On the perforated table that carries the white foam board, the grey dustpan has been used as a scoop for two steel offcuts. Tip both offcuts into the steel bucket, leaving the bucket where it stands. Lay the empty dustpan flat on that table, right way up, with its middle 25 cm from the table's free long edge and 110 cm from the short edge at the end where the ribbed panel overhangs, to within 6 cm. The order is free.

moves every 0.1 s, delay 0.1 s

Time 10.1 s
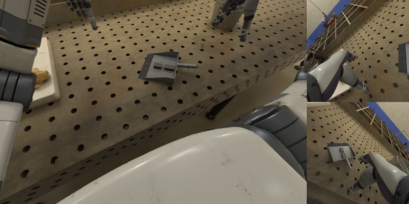C557 R559544352500600500454500589096t515488623i521606624m504606625r487607622l472604602e617559306 L443542365500600500546500411096t515512623i521394624m504394625r487393622l472396602e417545291

hold
Rt507504501i500503499m500501500
Rt537527501i501509496m500509499r500504499
Rt558557487i503525486m500522495r499513495l497504497
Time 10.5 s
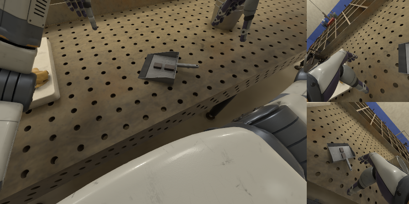C557 R559544352500600500454500589096t516489623i521606624m504606625r487607622l472604602e617559306 L443542365500600500546500411096t515512623i521394624m504394625r487393622l472396602e417545291

Rt551582467i505531479m500539482r497528485l494509493
Rt512588453i505530475m500536479r495531480l490516486
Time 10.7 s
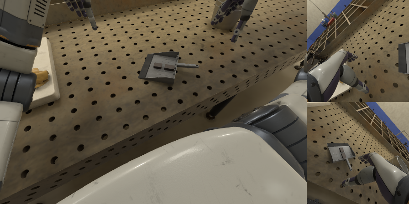C557 R559544352500600500454500589089t551511624i522615620m504616624r487611620l471605602e617559306 L443542365500600500546500411096t515512623i521394624m504394625r487393622l472396602e417545291

Rt486563463i503515485l491516485
Ri501505495m501508493r498509492l494508492
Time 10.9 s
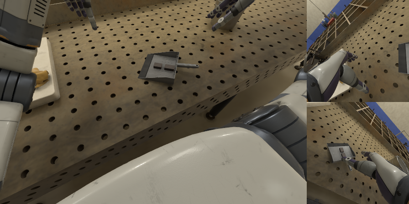C557 R559544352500600500454500589057t580569595i526637605m504644611r485633609l467611598e617559306 L443542365500600500546500411096t515512623i521394624m504394625r487393622l472396602e417545291

Rt488510495i500499500m501500499l497503496
Ri499481511m500488509r501495504l499500499
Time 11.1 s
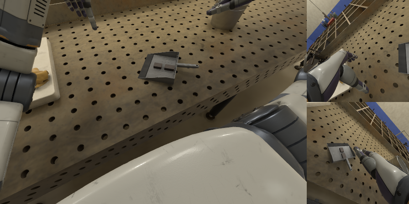C557 R559544352500600500454500589032t563599577i526640601m504652604r483642601l462619590e617559306 L443542365500600500546500411096t515512623i521394624m504394625r487393622l472396602e417545291

Rt502498501i497457512m500463516r502477513l501492504
Rt504496503i497448503m500447509r503453512l504473508
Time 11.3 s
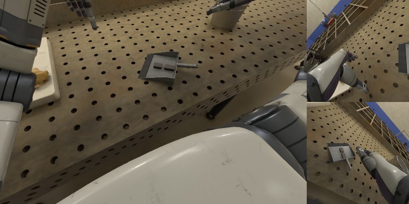C557 R559544352500600500454500589026t559601577i526636604m505648606r483641602l461617592e617559306 L443542365500600500546500411096t515512623i521394624m504394625r487393622l472396602e417545291

Rt505495503i498461493m501448498r503450503l506458502
Rt504497501r502463494l505464495
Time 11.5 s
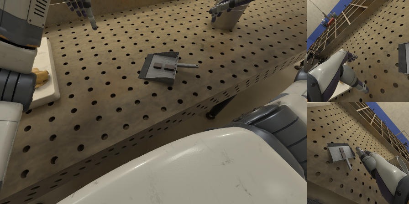C557 R559544352500600500454500589000t561599578i524600613m504616619r485618614l463607598e617559306 L443542365500600500546500411096t515512623i521394624m504394625r487393622l472396602e417545291

Ri500494496
Rt501499500i500498499m500496498r500493496
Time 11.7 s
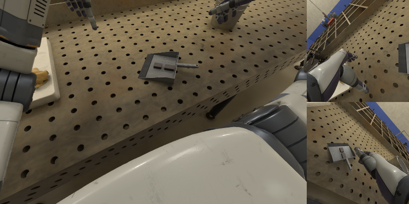C557 R559544352500600500454500589000t564597579i523582606m505588613r486586610l467577596e617559306 L443542365500600500546500411096t515512623i521394624m504394625r487393622l472396602e417545291

Rr500496497l501497497
R498504503500502501500
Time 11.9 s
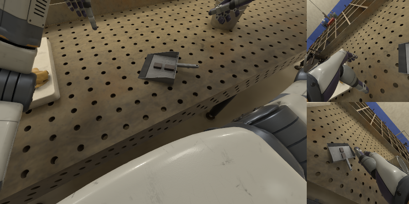C557 R559544352500600500454500589000t565596579i523581605m505585612r487581608l468571593e617559306 L443542365500600500546500411096t515512623i521394624m504394625r487393622l472396602e417545291

R496510507500504502500
R492520515500508503500
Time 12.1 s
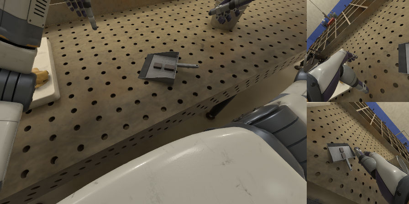C557 R559544353500600500455500589000t564596579i523580605m505584611r487578606l469569591e616559306 L443542365500600500546500411096t515512623i521394624m504394625r487393622l472396602e417545291

R488531523501512505500
R485539529502515507500
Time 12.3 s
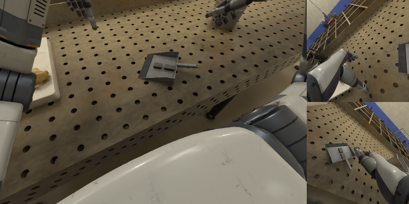C557 R558548356498600500459499591000t565596579i523580605m505584611r487578605l469569591e616562306 L443542365500600500546500411096t515512623i521394624m504394625r487393622l472396602e417545291

R484543531503516507500
R485544532504516507500
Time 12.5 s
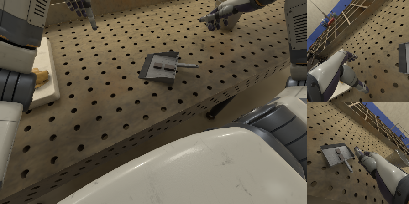C557 R555556361493600502469496595000t565596579i523580605m505584611r487578605l469569591e615566305 L443542365500600500546500411096t515512623i521394624m504394625r487393622l472396602e417545291

R485544531505516506500
R485545531506515506500
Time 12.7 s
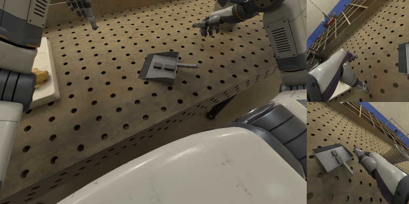C557 R551565368489599505480493598000t565596579i523580605m505584611r487578605l469569591e614571304 L443542365500600500546500411096t515512623i521394624m504394625r487393622l472396602e417545291

R486545532507513506500
R487545532508511506500
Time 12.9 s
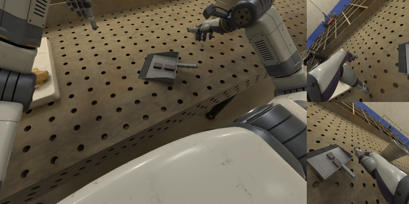C557 R548574375486599510491489599000t565596579i523580605m505584611r487578605l469569591e613574304 L443542365500600500546500411096t515512623i521394624m504394625r487393622l472396602e417545291

R488545532508509506500e490524496
R490545531508507506500e488527495
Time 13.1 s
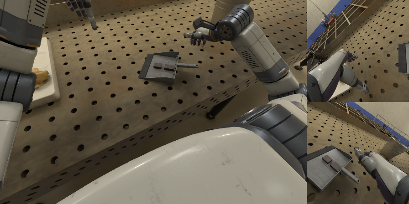C557 R545583382483597516500484599000t565596579i523580605m505584611r487578605l469569591e612579303 L443542365500600500546500411096t515512623i521394624m504394625r487393622l472396602e417545291

R492543531508504506500
R495536526507501505500
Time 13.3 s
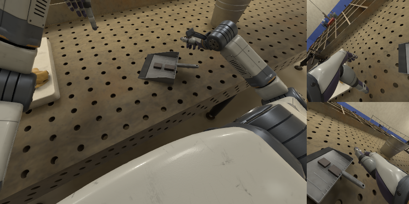C557 R543592388480595522506479598000t565596579i523580605m505584611r487578605l469569591e609584302 L443542365500600500546500411096t515512623i521394624m504394625r487393622l472396602e417545291

R498526518505499504500
R500515510
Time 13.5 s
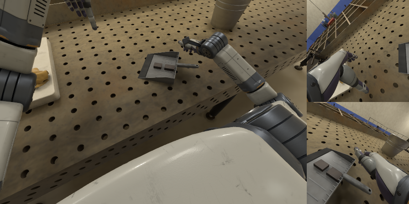C557 R542600394476593526508475596000t565596579i523580605m505584611r487578605l469569591e607589301 L443542365500600500546500411096t515512623i521394624m504394625r487393622l472396602e417545291

R500506504
hold
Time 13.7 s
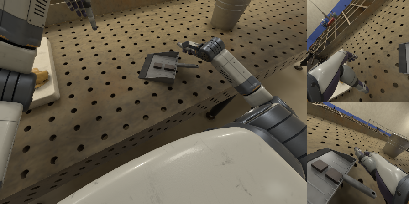C557 R542604396474593528507473596000t565596579i523580605m505584611r487578605l469569591e606592300 L443542365500600500546500411096t515512623i521394624m504394625r487393622l472396602e417545291

hold
R499510500500500501500
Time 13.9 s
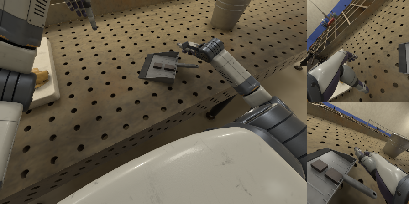C557 R542604397474592528507473596000t565596579i523580605m505584611r487578605l469569591e605592300 L443542365500600500546500411096t515512623i521394624m504394625r487393622l472396602e417545291

R499522500
R499531499
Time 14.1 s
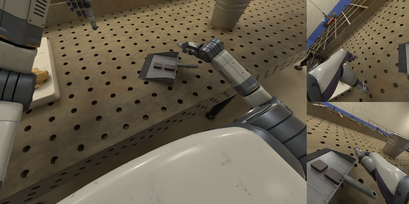C557 R541605397474592528507473596000t565596579i523580605m505584611r487578605l469569591e605592300 L443542365500600500546500411096t515512623i521394624m504394625r487393622l472396602e417545291

R499533498
R498531497
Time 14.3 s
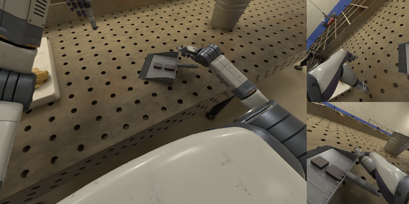C557 R541611397474592528507473596000t565596579i523580605m505584611r487578605l469569591e604595298 L443542365500600500546500411096t515512623i521394624m504394625r487393622l472396602e417545291

R499526497
R499519498
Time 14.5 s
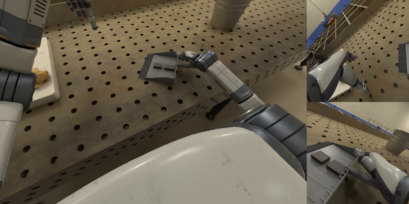C557 R541618396473592528507473596000t565596579i523580605m505584611r487578605l469569591e603598295 L443542365500600500546500411096t515512623i521394624m504394625r487393622l472396602e417545291

R499514498
R500509499
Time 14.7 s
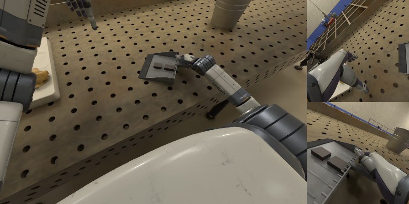C557 R541622396473592528507473596000t565596579i523580605m505584611r487578605l469569591e602600294 L443542365500600500546500411096t515512623i521394624m504394625r487393622l472396602e417545291

R500506499
hold
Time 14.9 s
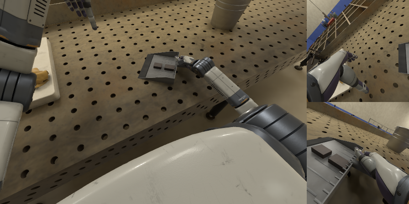C557 R541624395473592528507473596000t565596579i523580605m505584611r487578605l469569591e602601293 L443542365500600500546500411096t515512623i521394624m504394625r487393622l472396602e417545291

hold
R500503500
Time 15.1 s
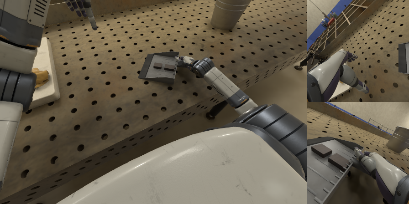C557 R541624395474592528507473596000t565596579i523580605m505584611r487578605l469569591e602601293 L443542365500600500546500411096t515512623i521394624m504394625r487393622l472396602e417545291

hold
hold
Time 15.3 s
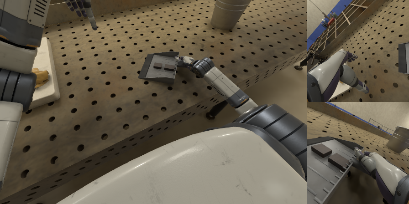C557 R541625395474592528507473596000t565596579i523580605m505584611r487578605l469569591e602601293 L443542365500600500546500411096t515512623i521394624m504394625r487393622l472396602e417545291

Ri500493504m499492504r499493504l498494503
Ri501493504m498492504l498492501
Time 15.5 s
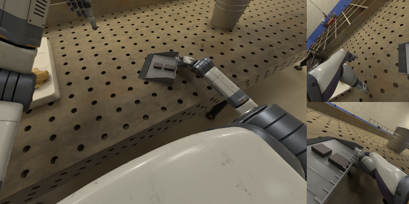C557 R541625396474592528507473596000t565596579i523580605m505584611r487578605l469569591e602601293 L443542365500600500546500411096t515512623i521394624m504394625r487393622l472396602e417545291

Ri501490501m499486495r500487495l499492500
Ri500489498m500486494r501487494l500491498
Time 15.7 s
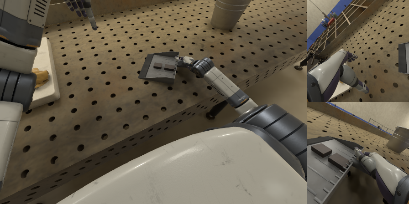C557 R541625395474592528507473596000t565596579i523576608m504579614r486573609l467564593e602601293 L443542365500600500546500411096t515512623i521394624m504394625r487393622l472396602e417545291

Ri499489497m501487493r501487494l501492498
Ri499490497m501488494r501489494l502492498
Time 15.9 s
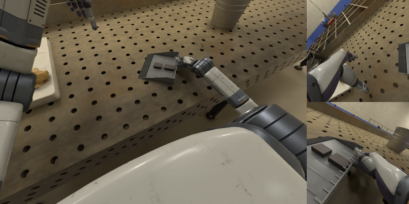C557 R541625396474592528507473596000t565596579i524570607m504570609r486565603l467560591e602601293 L443542365500600500546500411096t515512623i521394624m504394625r487393622l472396602e417545291

Ri499490497m501489493r502490494l503493498
Ri499490497m500490494r502491495l503493498
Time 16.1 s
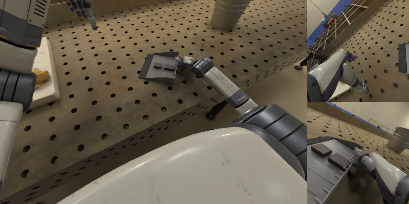C557 R541625396474592528507473596000t565596579i523563605m505562606r487558601l468554590e602601293 L443542365500600500546500411096t515512623i521394624m504394625r487393622l472396602e417545291

Ri499491497m500490495r501491496l503493497
Ri499491496m500491496r501491496l503493497
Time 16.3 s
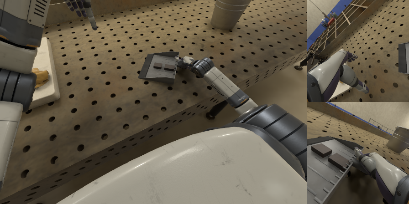C557 R541625395474592528507473596000t565596579i522556603m505555602r488552597l470550589e602601293 L443542365500600500546500411096t515512623i521394624m504394625r487393622l472396602e417545291

Ri499491496m500491495r501492495l503493496
Ri499491495m500491495r501492495l503493496
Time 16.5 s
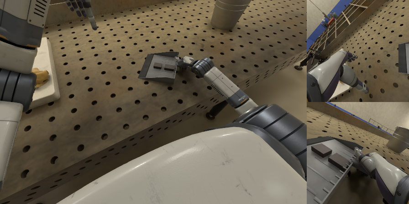C557 R541625395474592528507473596000t565596579i522551601m505549599r489546595l471545587e602601293 L443542365500600500546500411096t515512623i521394624m504394625r487393622l472396602e417545291

Ri499491495m501492494r501492494l503494496
Ri499492490m501493488r501494489l502494491
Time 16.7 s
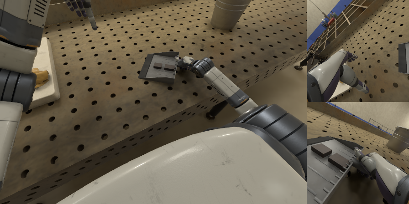C557 R541625395474592528507473596000t565596579i521545599m505544596r490541592l473541585e602601293 L443542365500600500546500411096t515512623i521394624m504394625r487393622l472396602e417545291

Ri499492489m500494488r501494489l502494491
Ri499493489m500495488r501495488l502495490
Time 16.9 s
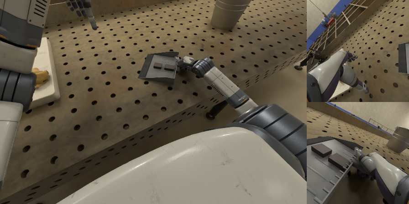C557 R541625395474592528507473596000t565596579i521540594m506539591r490536587l475537581e602601293 L443542365500600500546500411096t515512623i521394624m504394625r487393622l472396602e417545291

Ri499495488m500496488r501496488l502496490
Ri498495488m500498489r500497488l502497490
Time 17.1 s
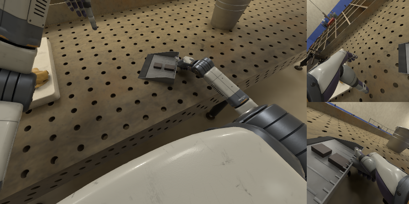C557 R541625396474592528507473596000t565596579i520536588m505536582r491533579l476534574e602601293 L443542365500600500546500411096t515512623i521394624m504394625r487393622l472396602e417545291

Ri498496488m500498488r500499490l501498491
R499499499501500502500i498497488m500498488r500499490l500500493
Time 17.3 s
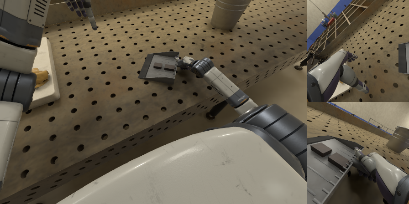C557 R541625395475593528507473596000t565596579i519534583m505534577r491531572l478531568e601601293 L443542365500600500546500411096t515512623i521394624m504394625r487393622l472396602e417545291

Ri499497488m500499488r500499489l500500492
Ri500497488m500499488r500500489l501500492
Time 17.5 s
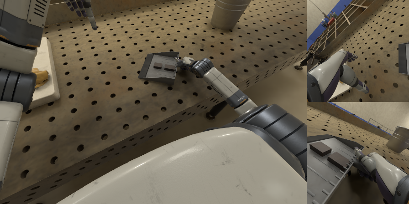C557 R541626395476593528507473596000t565596579i518532579m505532575r491530569l478531564e601601292 L443542365500600500546500411096t515512623i521394624m504394625r487393622l472396602e417545291

Ri502498490r500500489l502501492
hold
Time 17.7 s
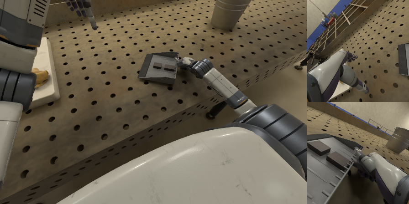C557 R541625395476593529507472596000t565596579i518530575m505531572r491529566l478530562e601602292 L443542365500600500546500411096t515512623i521394624m504394625r487393622l472396602e417545291

hold
R500496499
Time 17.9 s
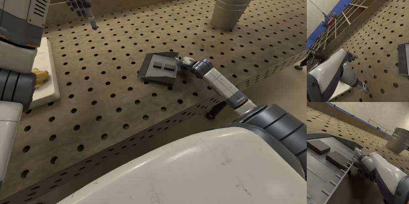C557 R541625395476592530507471596000t565596579i519529574m505531571r491528565l479530561e601602292 L443542365500600500546500411096t515512623i521394624m504394625r487393622l472396602e417545291

R500493499498499504500
R499488500498499505500
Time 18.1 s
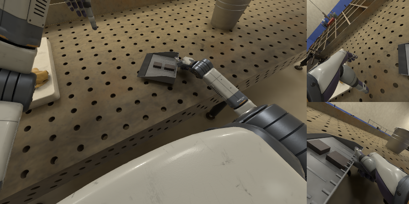C557 R541625395476592530507471596000t565596579i519529574m505531571r491528565l479530561e601602292 L443542365500600500546500411096t515512623i521394624m504394625r487393622l472396602e417545291

R499484500498500506500e506491504
R499478500499500506500
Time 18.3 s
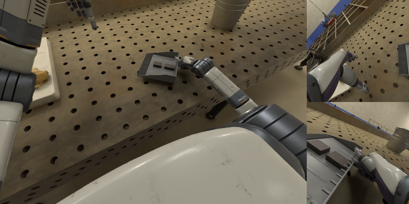C557 R541624395474592528507473596000t565596579i519529574m505530570r491528565l479530561e602601293 L443542365500600500546500411096t515512623i521394624m504394625r487393622l472396602e417545291

R500475500500500506500
R500473499500500506500
